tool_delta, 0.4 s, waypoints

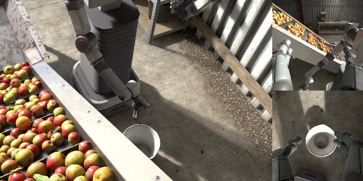R 237 1771 1015, 43 82 -38, -72 6 -69, 81, tips 0 -50 146, 12 49 147, -12 49 147. L 247 991 1242, -91 13 -40, -40 4 92, 126, tips 0 75 145, 12 -74 147, -12 -74 147. Camera 2358, 8 82 56, 99 -10 0

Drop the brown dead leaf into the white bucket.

R506504489500500500496t500504500i500497500m500497500 L500500500500500500500
